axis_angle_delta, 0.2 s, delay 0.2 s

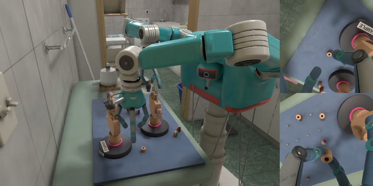R 381 -66 197, -1 0 -100, 99 16 -1, 12, tips 0 -13 122, 79 0 120, 0 12 122, -82 0 120. L 569 191 169, 0 0 -100, 93 -36 0, 30, tips 0 22 123, 96 0 108, 0 -21 123, -96 0 108. Base. Camera 767 699 526, -37 -83 -41, -91 41 -1

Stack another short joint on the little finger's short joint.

right position: 1.7 6.5 4.1; rotation: 0.59 -0.78 0.21 0.1; gripper: 0.0; thumb: 0.0 0.8 -0.4; index: -0.4 0.0 0.2; middle: 0.0 -1.1 -0.6; ring: -0.2 0.0 -0.2
left position: 0.0 0.0 0.0; gripper: 3.0; thumb: 0.0 0.0 0.0; index: 0.0 0.0 0.0; middle: 0.0 0.0 0.0; ring: 0.0 0.0 0.0
base: 0.0 0.0 0.0
